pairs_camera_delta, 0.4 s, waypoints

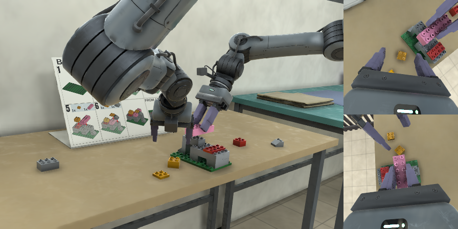R 82 31 1047, -47 85 -24, -70 -20 68, 30. L 0 60 971, -2 65 76, 100 8 -4, 80. Base. Camera 367, 6 -97 -23

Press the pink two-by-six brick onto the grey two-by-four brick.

R: position x=-2 y=+4 z=+1 rotation rx=+0.2 ry=-0.3 rz=+0.0 grip=-30 | L: position x=-12 y=+12 z=-1 rotation rx=-0.1 ry=+4.0 rz=+0.5
